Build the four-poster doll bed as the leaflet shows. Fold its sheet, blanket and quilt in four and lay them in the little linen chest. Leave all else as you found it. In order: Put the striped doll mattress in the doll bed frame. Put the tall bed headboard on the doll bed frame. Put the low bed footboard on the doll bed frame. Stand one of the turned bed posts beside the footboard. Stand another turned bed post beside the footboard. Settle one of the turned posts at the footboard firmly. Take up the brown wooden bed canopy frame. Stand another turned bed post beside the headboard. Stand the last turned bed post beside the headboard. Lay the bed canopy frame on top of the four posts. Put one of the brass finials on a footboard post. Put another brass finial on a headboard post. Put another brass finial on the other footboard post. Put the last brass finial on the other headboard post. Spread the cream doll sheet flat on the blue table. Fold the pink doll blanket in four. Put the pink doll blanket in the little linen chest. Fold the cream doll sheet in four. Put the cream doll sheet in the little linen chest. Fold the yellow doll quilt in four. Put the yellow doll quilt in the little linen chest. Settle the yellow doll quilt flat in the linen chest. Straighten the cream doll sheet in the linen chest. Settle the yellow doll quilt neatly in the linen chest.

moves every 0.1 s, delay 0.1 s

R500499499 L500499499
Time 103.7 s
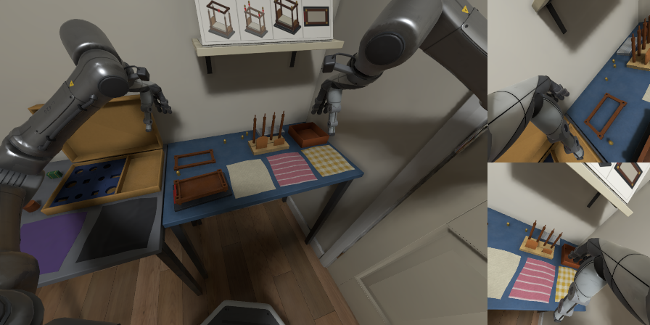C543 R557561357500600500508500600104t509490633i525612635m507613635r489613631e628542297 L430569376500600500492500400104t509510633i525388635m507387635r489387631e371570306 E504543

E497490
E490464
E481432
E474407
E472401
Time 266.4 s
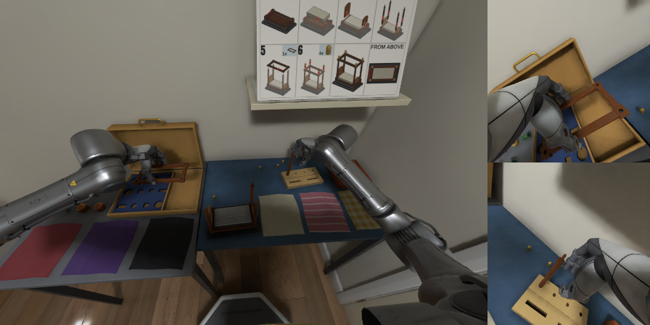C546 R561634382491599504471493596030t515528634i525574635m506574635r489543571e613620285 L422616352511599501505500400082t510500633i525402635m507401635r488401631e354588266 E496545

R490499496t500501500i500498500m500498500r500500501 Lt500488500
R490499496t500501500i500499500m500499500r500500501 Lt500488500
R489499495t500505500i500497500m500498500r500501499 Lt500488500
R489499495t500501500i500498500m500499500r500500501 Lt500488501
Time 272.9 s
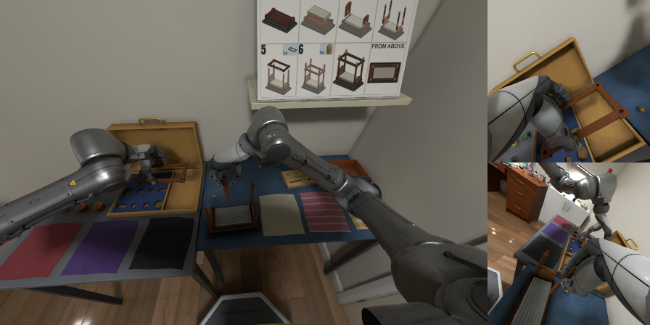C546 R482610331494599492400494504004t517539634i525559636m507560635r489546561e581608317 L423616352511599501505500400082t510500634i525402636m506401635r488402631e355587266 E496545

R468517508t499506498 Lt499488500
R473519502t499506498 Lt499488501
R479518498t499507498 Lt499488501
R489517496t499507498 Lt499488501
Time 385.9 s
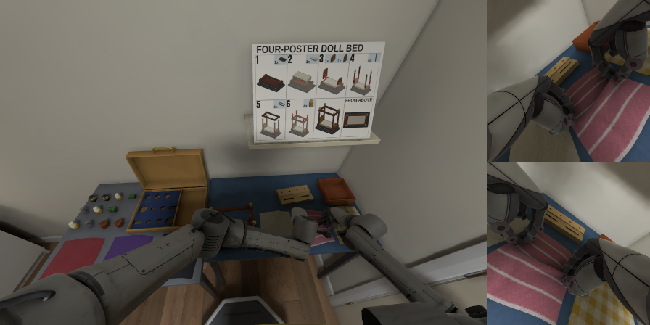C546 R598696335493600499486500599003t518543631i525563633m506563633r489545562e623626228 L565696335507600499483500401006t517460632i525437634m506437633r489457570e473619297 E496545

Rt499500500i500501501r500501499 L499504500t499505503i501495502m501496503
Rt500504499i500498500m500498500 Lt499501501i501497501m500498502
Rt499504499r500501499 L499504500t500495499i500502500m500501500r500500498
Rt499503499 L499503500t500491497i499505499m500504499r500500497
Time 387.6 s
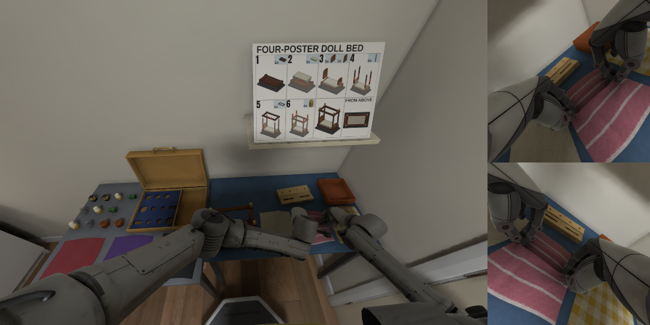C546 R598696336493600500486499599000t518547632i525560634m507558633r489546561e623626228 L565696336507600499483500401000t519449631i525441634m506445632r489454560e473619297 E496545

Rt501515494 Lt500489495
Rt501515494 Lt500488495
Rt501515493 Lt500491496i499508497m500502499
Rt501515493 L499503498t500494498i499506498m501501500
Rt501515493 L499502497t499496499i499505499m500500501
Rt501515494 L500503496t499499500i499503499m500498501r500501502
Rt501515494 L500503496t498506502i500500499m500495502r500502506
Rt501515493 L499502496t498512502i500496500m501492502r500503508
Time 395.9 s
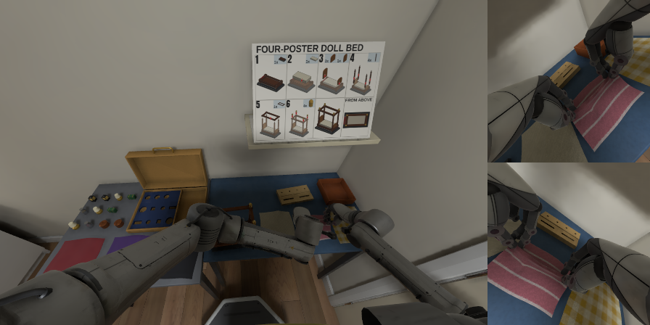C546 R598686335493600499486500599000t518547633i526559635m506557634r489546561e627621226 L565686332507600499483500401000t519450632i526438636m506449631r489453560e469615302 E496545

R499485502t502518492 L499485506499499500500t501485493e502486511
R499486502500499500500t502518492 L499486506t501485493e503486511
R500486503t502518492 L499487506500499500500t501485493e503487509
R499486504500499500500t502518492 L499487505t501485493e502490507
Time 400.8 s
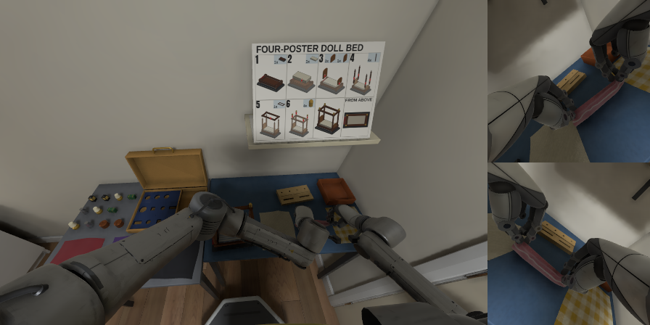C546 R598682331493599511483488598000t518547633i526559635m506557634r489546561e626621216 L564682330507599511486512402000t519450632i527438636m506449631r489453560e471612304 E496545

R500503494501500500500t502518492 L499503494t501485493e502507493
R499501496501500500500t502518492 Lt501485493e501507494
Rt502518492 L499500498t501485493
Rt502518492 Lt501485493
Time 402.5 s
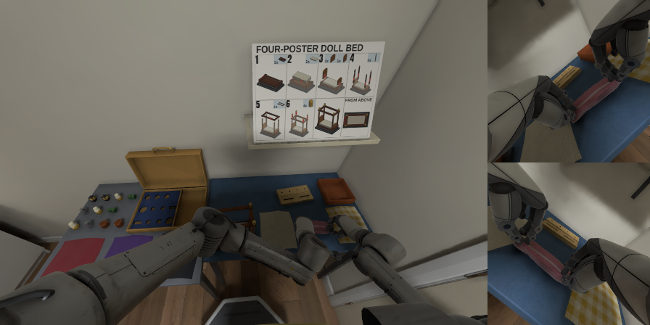C546 R598690324493598516483483597000t518547633i526559635m506557634r489546561e620623208 L565690324506598516486517402000t519450632i527438636m506449631r489453560e472619296 E496545

R499507495t502518492 L499507495t501485493
R499506496t502518492 L499504496t501485493
R500505496t502518492 L499502498t501485493
Rt502518492 Lt501485493
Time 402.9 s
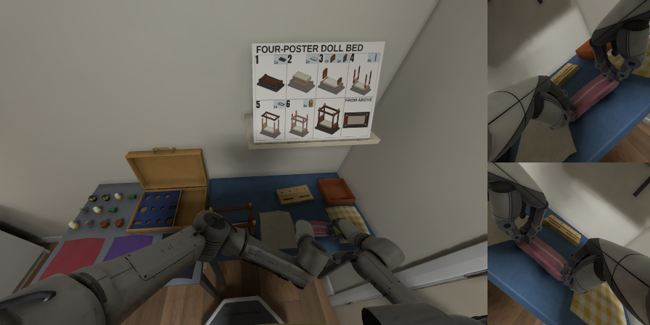C546 R598694323493598516483483597000t518547633i526559635m506557634r489546561e619624207 L565693322507598516486517402000t519450632i527438636m506449631r489453560e473621295 E496545

Rt502518492 Lt501485493
Rt502518492 Lt501485493
Rt502518492 Lt501485493
Rt501517492 Lt501486494
Rt500509496i499496498m500498498r500499502 Lt500494497i498508497m501495502r500501502
Rt498493500i500507500m500509501r500498506 Lt497511501i499496499m501484504r500501506
R499499499t497481502i500515501m501517502r500498509 Lt496522502i499488499m501482503r500503510
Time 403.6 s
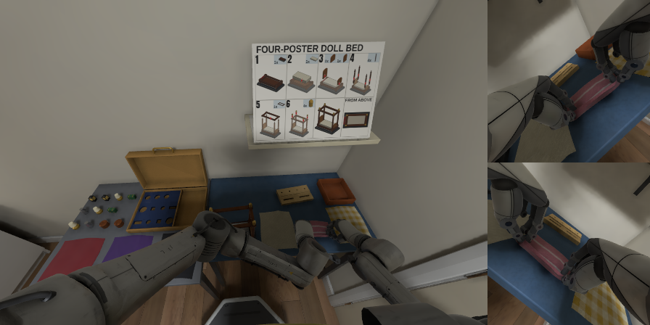C546 R598694322493598516483483597000t518547632i526560635m506558634r489545562e619624207 L565693322507598516486517402000t519450632i527438636m506447632r489454562e473621295 E496545

Rt496479502i500515501m501517502r500498507 Lt496524503i499486500m500481503
Rt498486501m500509500r500500505 Lt498514501i500491500
Rt499495500i500503500r500500502 Lm500495501
Lr500500501
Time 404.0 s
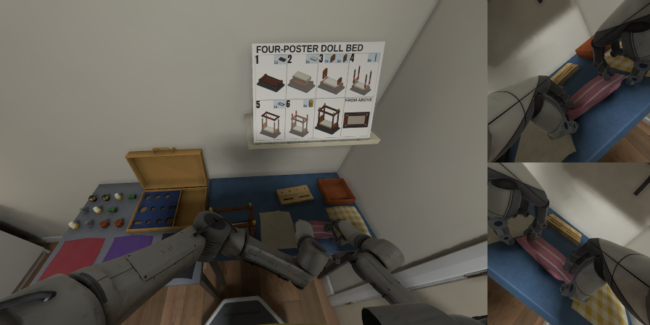C546 R598694322493598516483483597032t515527634i526575636m507575635r489543571e619624207 L565693322507598516486517402031t515473634i525425635m506426635r489457571e473621295 E496545

hold
hold
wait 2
Re488510497
Re474520494
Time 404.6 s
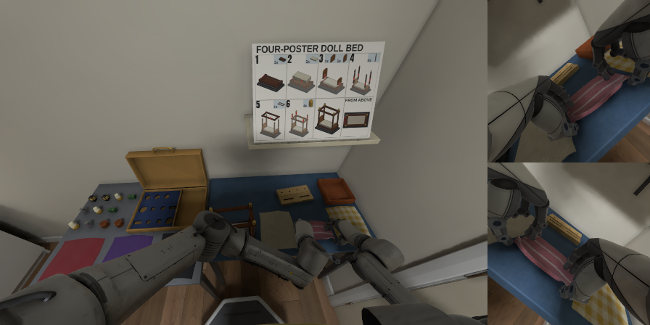C546 R598694322493598516483483597033t515526634i526575636m507575635r489543571e617625206 L564693322506598516486517402032t515474634i526425635m507425636r489457572e473621295 E496545

Re465525493
Re461525496
Re457526499
Re454527503
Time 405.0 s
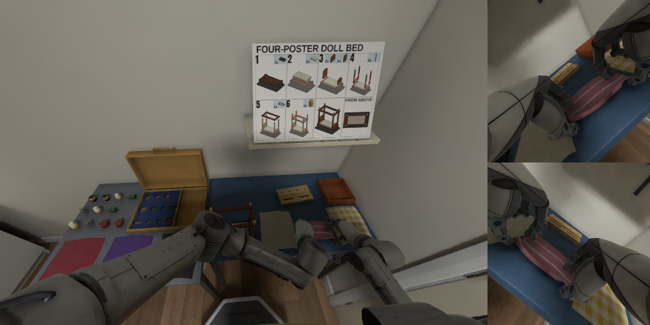C546 R598694322493598517483482597033t515526634i526575636m507575635r489543571e602636204 L565693322507598516486517402032t515474634i526425635m507425636r489457572e473621295 E496545

Re450526506
Re450524511
Re466515510
hold
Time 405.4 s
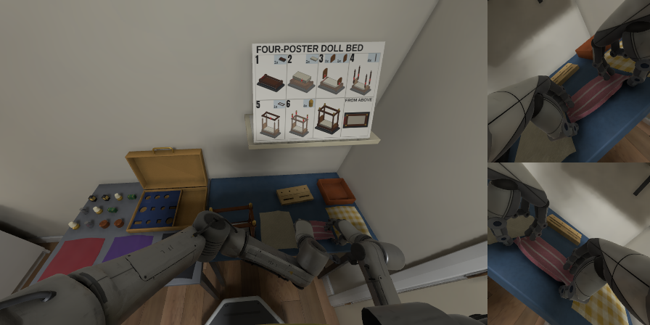C546 R598694322492598517483482597033t515526634i526575636m507575635r489543571e584644207 L565693322507598516486517402032t515474634i526425635m507425636r489457572e473621295 E496545

hold
L500499498
hold
R499499500499500500500 L499499499
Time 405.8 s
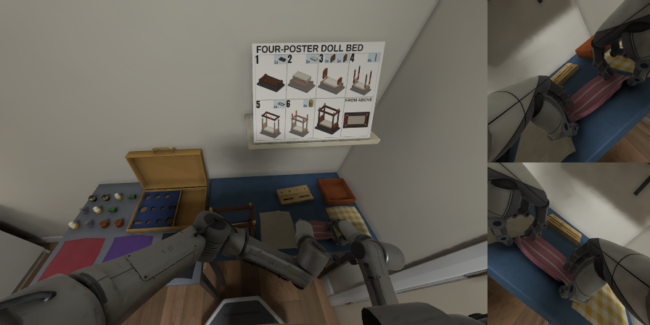C546 R598694322493598516483483597033t515526634i526575636m507575635r489543571e583645207 L565693322506598516486517402032t515474634i526425635m507425636r489457572e473621295 E496545

R498499500497500500500 L499499500497500500500
R499498500494500499500 L499500500494500500500e498502499
R499498500492500499500 L499500500492500500500
R500498501491500499500 L499500499491500499500
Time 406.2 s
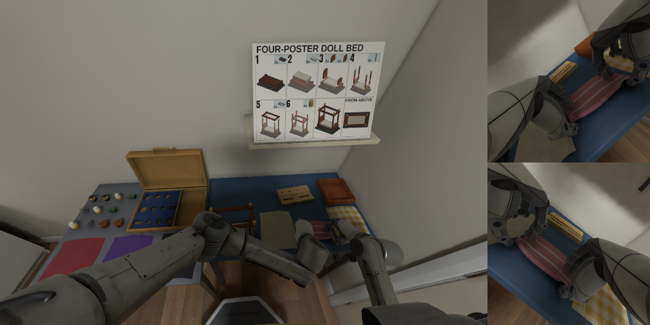C546 R598694322493599509482490598033t515526634i526575636m507575635r489543571e584645210 L565694322506599509486510402032t515474634i526425635m507425636r489457572e472621295 E496545

R500498501490501500500 L499500499491500499500
R500498500489501500500 L499500499491500499500
R499498499491500500500 L500499498492500500500
R500498498494500499500 L500498496494500500500
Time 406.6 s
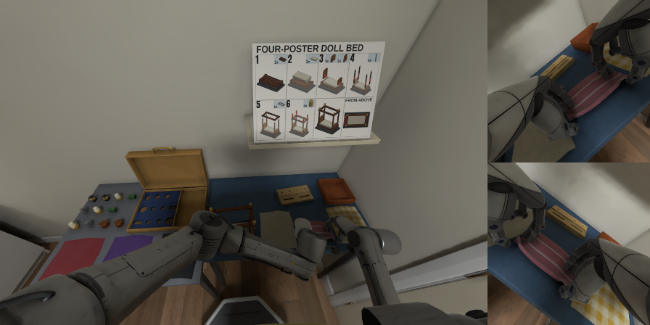C546 R598694322493600495483503599033t515526634i526575636m507575635r489543571e588645215 L565694321507600496486497401032t515474634i526425635m507425636r489457572e471621296 E496545

R500499496496500499500 L500498494496500500500
R499499495497500500500 L499499494497500500500
R499498493498500500500 L499499493498500500500
R499498492498500500500 L499499492498500500500
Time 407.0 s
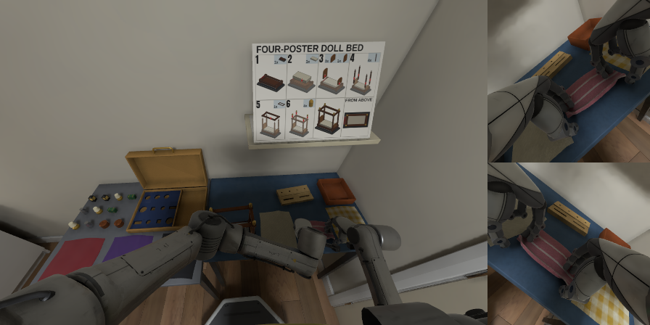C546 R599694320494599491483508598033t515526634i526575636m507575635r489543571e589645216 L565694319507599492486493401032t515474634i526425635m507425636r489457572e471621296 E496545

R499499491497500500500 L499499491497500500500
R499499490497500500500 L499499491497500500500
R500499490498500500500 L500499491497500500500
R500499491498500500500 L500499491
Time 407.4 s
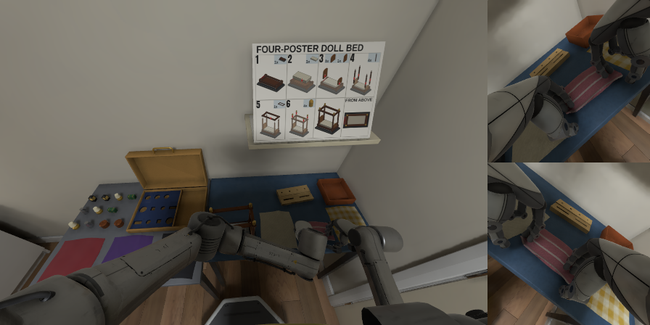C546 R599694316494599487483512598033t515526634i526575636m507575635r489543571e589645214 L565694316507599488486489402032t515474634i526425635m507425636r489457572e470622295 E496545

R499499492498500500500 L500499492498500499500e501499501
R499497493 L499497493
R499493496499500500500 L499493496
R499488498e501500502 L499488498
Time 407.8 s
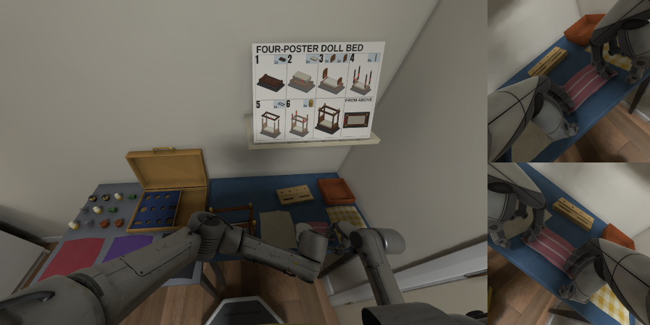C546 R599693314493599485483514598033t515526634i526575636m507575635r489543571e590644213 L565693313507599486486487402032t515474634i526425635m507425636r489457572e470622295 E496545

R499485499 L499485500
R500484499 L499484500
R500484499 L499485499
R499487499 L499487499
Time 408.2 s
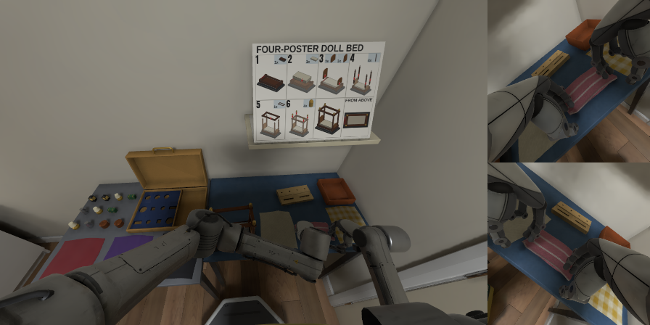C546 R599687314494599485483514598033t515526634i526575636m507575635r489543571e591644213 L565687313507599486486487402032t515474634i526425635m507425636r489457572e469620297 E496545

hold
R499497499 L499497499
hold
hold
L495492499501500501500
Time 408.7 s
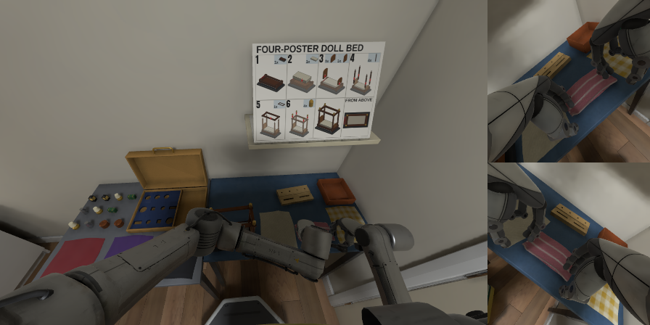C546 R599685314493599485483514598033t515526634i526575636m507575635r489543571e591644213 L565685313507599486486487402032t515474634i526425635m507425636r489457572e469620298 E496545

L489484499503501502500
L484476500504502502500e488492513
R499499500500499499500 L480471500505503502500e485488517
R497499501501496499500 L478467500505503503500e486478525
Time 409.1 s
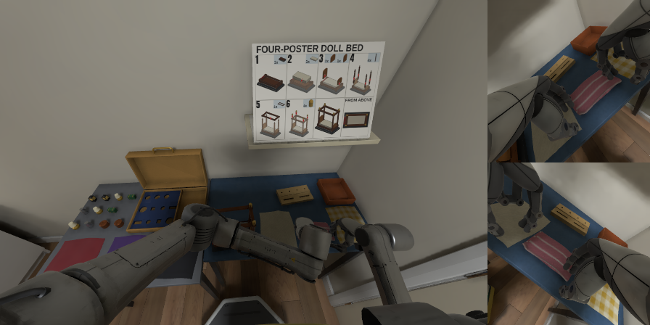C546 R599685314494599485483514598033t515526634i526575636m507575635r489543571e591644213 L559677314505599491484492402032t515474634i526425635m507425636r489457572e464617302 E496545

R496498502502492500500 L476466500506503503500e486474526
R495498502503488500500 L475465501506503504500e485477523
R494498503504485500500m500501501 L475465501505503503500e484482517
R492498504504484500500 L474465501503503502500e480485515
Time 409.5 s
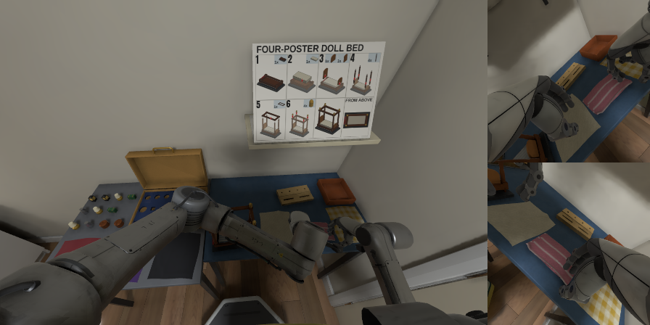C546 R597685315496599487468511594033t515526634i526575636m507575635r489543571e596642213 L550663314501600499480499402032t515474634i526425635m507425636r489457572e457608311 E496545

R492497504505484500500t500499500i500501500m500501500 L472466502501503501500e477485514
R492498504505483500500 L471467503500502501500e475486513
R493498504504483500500 L472468504500502501500e476485512
R493498504504483500500 L475472503500502501500e479486510
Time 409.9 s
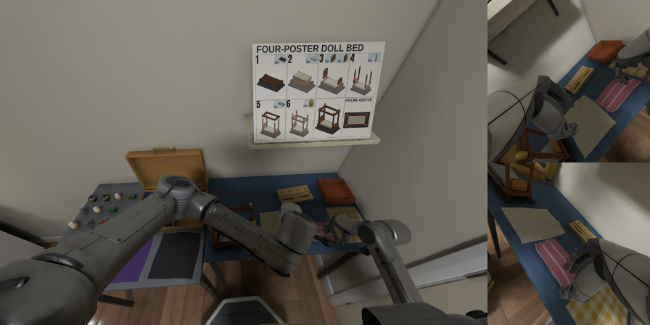C546 R594685318499600493447505584035t514525634i526576636m507576635r489543571e602639215 L539650316501600500476500403032t515474634i526425635m507425636r489457572e447603317 E496545

R492499504504483500500t500499500i500501500m500501500 L478476502500502501500
R493499504505484500500 L484481501
R493499504504484500500 L488486500
R492500504503483500500 L493492500
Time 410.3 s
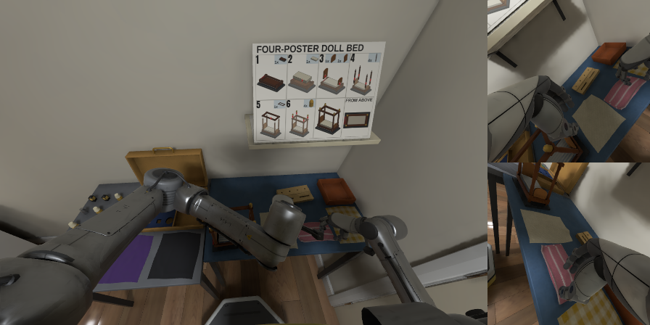C546 R592685320501600499429501570036t514525634i526577636m507577635r489543571e608636218 L532642317500600500475500403032t515474634i526425635m507425636r489457572e441599319 E496545

R492500505501483501500 L497497500500501500500
R492501505500483501500e512495521
R493501505500483500500e510496523
R492501505500483500500
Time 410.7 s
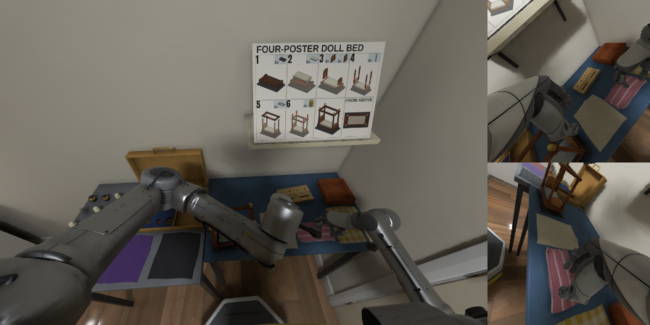C546 R589685322500600500414500550036t514524634i526577636m507577635r489543571e613634226 L531641317500600500474500403032t515474634i526425635m507425636r489457572e440599319 E496545

R492501505500482500500 L499499498
R492502505500482500500
R492502505500483500500
R492502505500483501500
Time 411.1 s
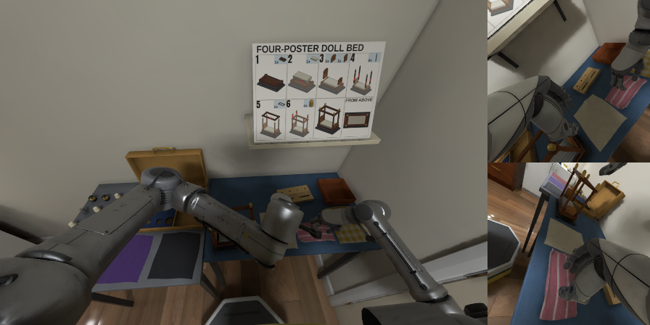C546 R586687325500600500404500527036t514524634i526577636m507577635r489543571e617632235 L531641317500600500474500403032t515474634i526425635m507425636r489457572e440599319 E496545

R492502505500483501500
R493502505500485500500
R494502504500487500500
R495501503500489500500
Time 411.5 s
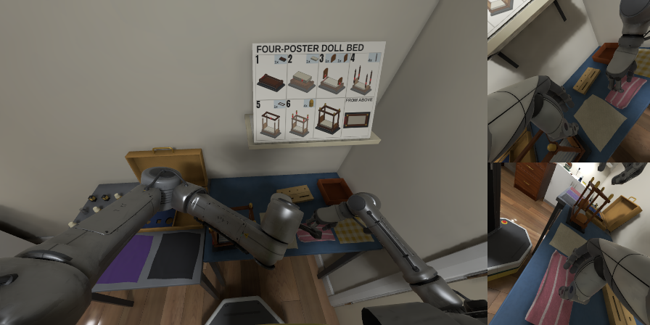C546 R583688327500600500400500506036t514524634i526577636m507577635r489543571e619630243 L531641317500600500474500403032t515474634i526425635m507425636r489457572e440599319 E496545

R496500502500492500500
R497499500500496500500
hold
hold
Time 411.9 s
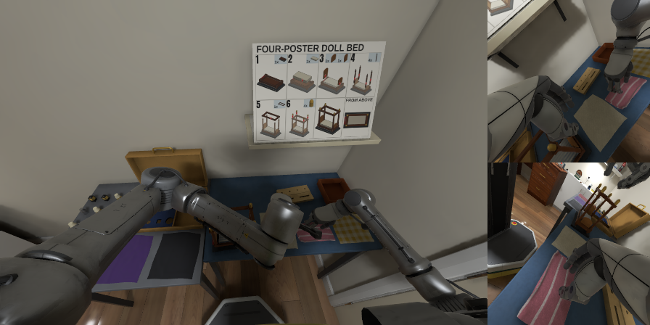C546 R582688328499600500400499498036t514524634i526577636m507577635r489543571e619629246 L531641317500600500474500403032t515474634i526425635m507425636r489457572e440599319 E496545

R499503499
R499507499
R499509499
R499508499
R499508499
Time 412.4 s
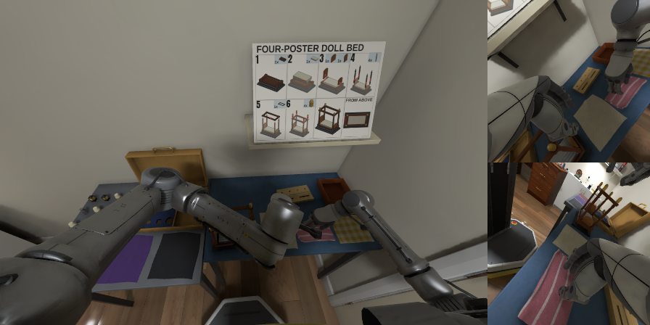C546 R582691328499600500400499498036t514524634i526577636m507577635r489543571e618630246 L531641317500600500474500403032t515474634i526425635m507425636r489457572e440599319 E496545

R499507498
hold
hold
hold
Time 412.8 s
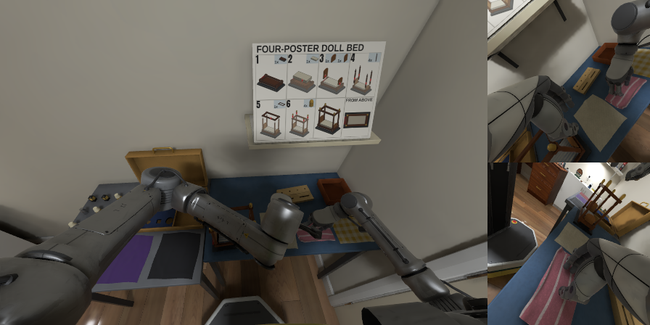C546 R582694327499600500400499498036t514524634i526577636m507577635r489543571e617631246 L531641317500600500474500403032t515474634i526425635m507425636r489457572e440599319 E496545

hold
R499500499
R499501499
R499502499
hold
